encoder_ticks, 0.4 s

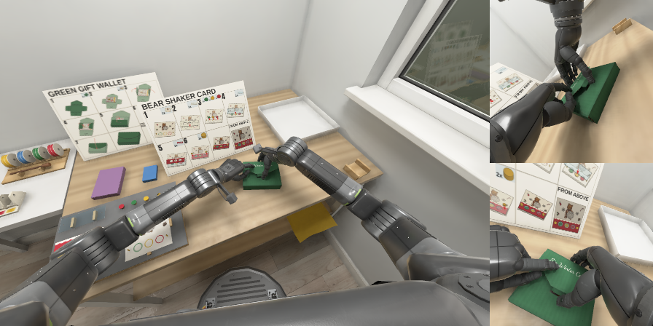R joints 35 32 -45 96 31 -67 52, 513 -134 837, -7 26 -96, 100 -5 -8, 81, tips 15 2 125, 21 97 126, 4 98 125, -12 97 121, -28 96 106. L joints 37 23 -64 91 25 -32 20, 489 -44 821, 26 -26 -93, -64 67 -37, 0, tips 33 -78 94, 29 -110 121, 5 -40 64, -10 -37 58, -22 -37 54. Torso joints 343. Base. Head -7 50. Camera 73 -10 1429, 62 -7 -78, -12 -99 0
2444,2408,1537,3140,2405,1283,2635,81,15,2,125,21,97,126,4,98,125,-12,97,121,-28,96,106,2474,2309,1316,3083,2336,1680,2275,0,33,-78,94,29,-110,121,5,-40,64,-10,-37,58,-22,-37,54,343,0,0,2048,1973,2621

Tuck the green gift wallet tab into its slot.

2443,2405,1535,3136,2401,1287,2636,62,16,12,125,21,92,126,4,93,125,-12,92,121,-28,94,107,2470,2311,1317,3089,2332,1676,2277,0,33,-78,94,29,-110,122,5,-40,64,-10,-38,58,-22,-37,54,343,0,0,2048,1973,2621
